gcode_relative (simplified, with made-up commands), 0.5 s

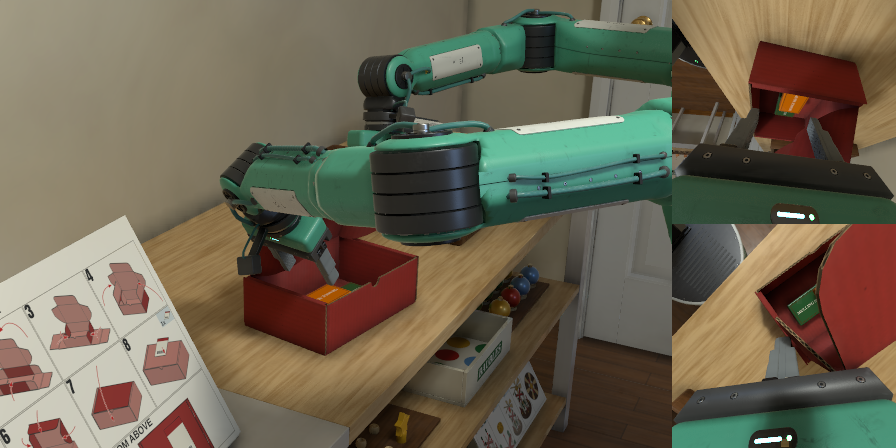R 586 22 141, -10 28 -96, 60 79 16, 0. L 599 252 117, -7 -59 -80, 99 -16 3, 66. Base. Camera 20 1403 664, 40 -85 -35, -90 -43 2

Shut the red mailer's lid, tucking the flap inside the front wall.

T1 G91 G1 X-29.0 Y-0.5 Z-40.0 A-2.2 B-13.6 C3.6 S0.0
T2 G91 G1 X2.2 Y17.6 Z15.2 A3.3 B-4.2 C1.8 S66.2
